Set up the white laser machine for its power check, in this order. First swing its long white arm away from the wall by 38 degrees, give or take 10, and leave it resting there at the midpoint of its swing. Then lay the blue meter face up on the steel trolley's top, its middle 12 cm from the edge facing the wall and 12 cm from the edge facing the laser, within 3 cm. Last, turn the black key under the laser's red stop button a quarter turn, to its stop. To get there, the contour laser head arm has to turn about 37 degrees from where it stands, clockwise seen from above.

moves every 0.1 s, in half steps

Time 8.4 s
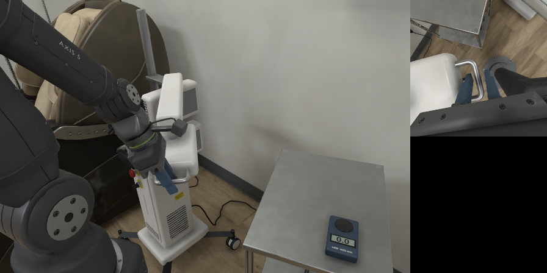C530 R475608380534594502506500400027

hold
hold
hold
R503486500498500504500
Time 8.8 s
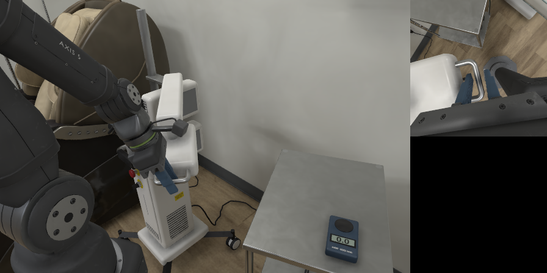C530 R476607380533594502506500400027

R510472500495500507500
R517462499490500510500
R526458500490500513500
R547464497492494512500
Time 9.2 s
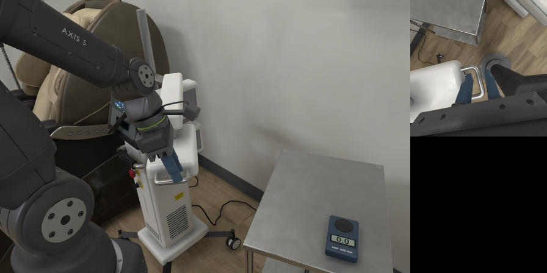C530 R480599380526597497506495400027

R570474494494486508500
R588486487496476501500
R601490481496468495540
R599492475495466491540
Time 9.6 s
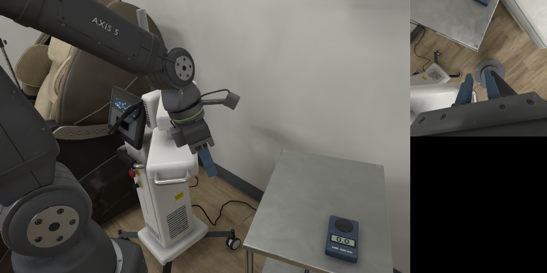C530 R500596377526597498525491404027

R598492471494466489540
R596494465491464489540
R596496462490464490540
R595500461491464495540
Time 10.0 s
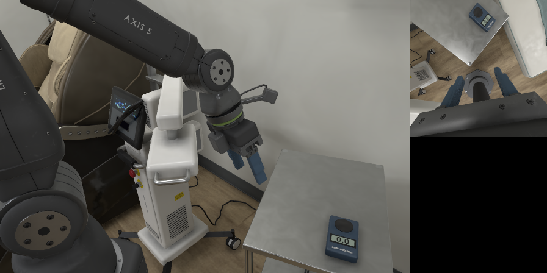C530 R518594371531595500546485412067

R597506461492464496533
R597518464492464499500
R595528468494466502500
R590540477498468504500
